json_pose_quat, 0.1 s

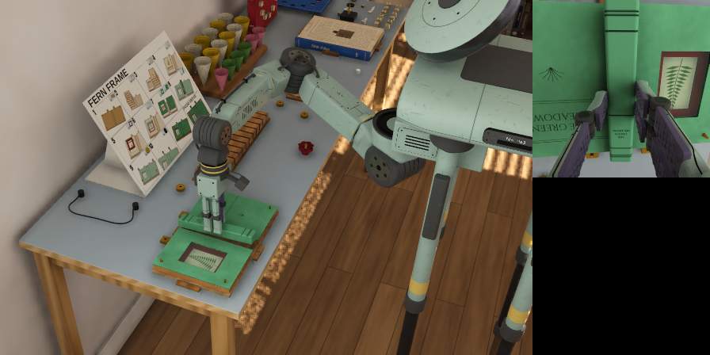R 595 234 66, -6 11 -99, 1 99 11, 31. Base. Camera 32 1347 1220, 28 -72 -63, -93 -38 1
{"arm": {"position": [0.595, 0.234, 0.066], "rotation": [0.032, -0.002, -0.998, -0.055], "gripper": 0.031}, "base": [0.000, 0.000, 0.000]}

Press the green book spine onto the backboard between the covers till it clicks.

{"arm": {"position": [0.595, 0.233, 0.061], "gripper": 0.025}}
